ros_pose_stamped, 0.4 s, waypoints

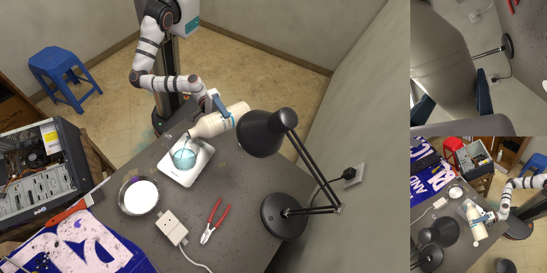R 530 -383 925, 87 -50 0, 2 3 -100, 77. Camera 669 -783 1515, -25 47 -84, 84 54 5
pose: {position: {x: 0.5297, y: -0.3832, z: 0.9252}, orientation: {x: -0.343, y: 0.620, z: -0.604, w: 0.365}}
gripper: {position: 0.0770}

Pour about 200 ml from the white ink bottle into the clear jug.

pose: {position: {x: 0.5299, y: -0.3829, z: 0.9290}, orientation: {x: -0.333, y: 0.623, z: -0.600, w: 0.374}}
gripper: {position: 0.0674}
